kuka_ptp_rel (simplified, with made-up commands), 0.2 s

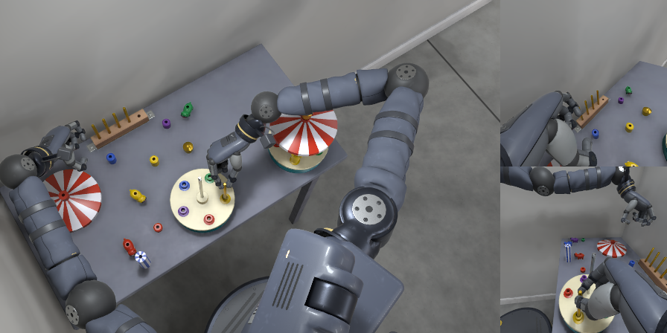R joints 80 74 -100 119 125 -39 -20, 383 -170 955, -37 41 -83, 67 74 7, 0, tips 15 37 123, 16 55 125, 6 45 63, -10 43 56, -22 42 50. L joints 70 3 -38 38 74 -74 -15, 685 -12 988, -31 -33 -89, -73 68 0, 25, tips 16 -19 107, 17 -75 107, 6 -43 74, -10 -40 66, -21 -39 59. Torso joints 710. Base. Camera 104 154 2216, 19 -30 -94, -77 -63 4

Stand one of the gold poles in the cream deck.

R: PTP_REL {A1 -0.73, A2 -0.45, A3 -0.13, A4 -0.53, A5 0.02, A6 0.50, A7 -0.66}
R: GRIP(0.5)
L: PTP_REL {A1 0.10, A2 -0.08, A3 0.03, A4 -0.36, A5 0.05, A6 0.03, A7 -0.22}
L: GRIP(25.0)
